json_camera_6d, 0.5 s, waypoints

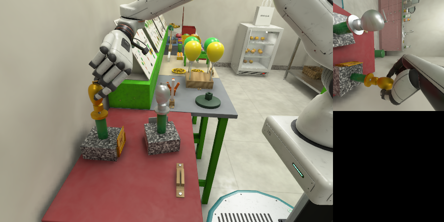R -217 -65 600, -67 74 8, 44 49 -75, 26, tips 22 33 176, 22 97 178, 9 64 89, -14 61 79, -31 59 72. Base. Camera 506, 4 -85 -52
{"arm": {"position": [-0.217, -0.065, 0.600], "rotation": [0.598, 0.467, 0.652, 0.443, 0.485, -0.754], "gripper": 0.026, "thumb": [0.022, 0.033, 0.176], "index": [0.022, 0.097, 0.178], "middle": [0.009, 0.064, 0.089], "ring": [-0.014, 0.061, 0.079], "little": [-0.031, 0.059, 0.072]}, "base": [0.000, 0.000, 0.000]}

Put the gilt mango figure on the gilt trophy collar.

{"arm": {"position": [-0.217, -0.057, 0.605], "rotation": [0.598, 0.468, 0.651, 0.442, 0.486, -0.754], "gripper": 0.011, "thumb": [0.022, 0.045, 0.174], "index": [0.023, 0.086, 0.176], "middle": [0.009, 0.064, 0.090], "ring": [-0.014, 0.062, 0.079], "little": [-0.030, 0.059, 0.073]}, "base": [0.000, 0.000, 0.001]}
